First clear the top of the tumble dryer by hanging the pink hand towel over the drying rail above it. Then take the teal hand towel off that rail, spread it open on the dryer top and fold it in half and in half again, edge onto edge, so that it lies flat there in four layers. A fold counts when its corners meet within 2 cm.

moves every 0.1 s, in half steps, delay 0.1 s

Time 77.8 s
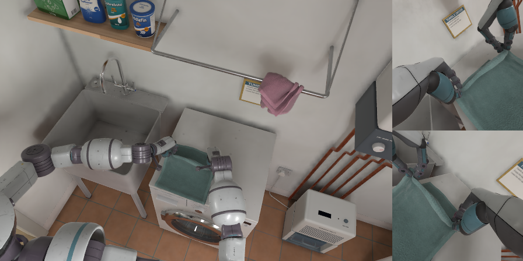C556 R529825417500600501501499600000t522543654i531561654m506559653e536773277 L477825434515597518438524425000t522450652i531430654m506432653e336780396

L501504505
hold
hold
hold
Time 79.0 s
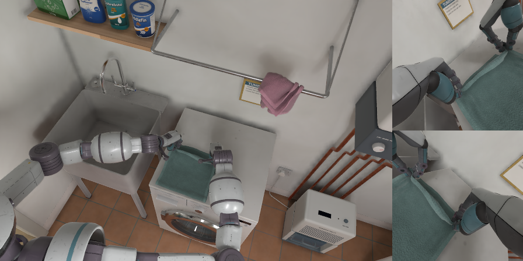C556 R534836430499600497505503600000t522543654i531561654m506559653e534779290 L482835449510599511438515423000t522450652i531430654m506432653e346775396

R512548539482508499500 L513550537484492512500
R509540533485506498500 L512540532488494509500
R507528525489504499500 L508528523492496507500
R502514513496502500500 L505512512495498504500
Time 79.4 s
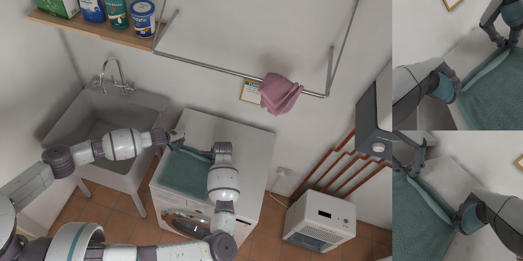C556 R536845437498599484510516598000t522543654i531561654m506559653e528786306 L485844455501600501441501419000t522450652i531431654m506433653e360774392

hold
hold
hold
hold
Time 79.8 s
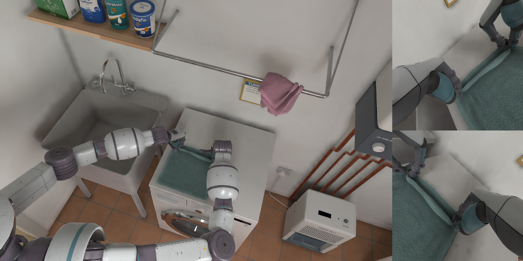C556 R536846438498599483511517598000t522543654i531561654m506559653e527787309 L485845456500600499441499419000t522450652i531431654m506433653e364773391

hold
hold
R503500499 L502500501
hold
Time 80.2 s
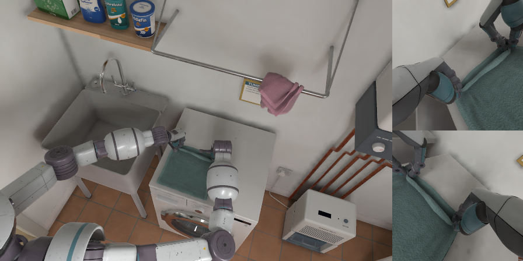C556 R536846438498599483511517598000t522543654i531561654m506559653e527787309 L485845456500600499441499419000t522450652i531431654m506433653e364773391

hold
hold
Rt502527490i498486494m501498498 Lt502482493i499511495m500504498
Rt501512496i499501499m500509501 Lt500496498i499501499m500495500
Rt500494499i499520502m500520502 Lt499513501i499488501m500486501
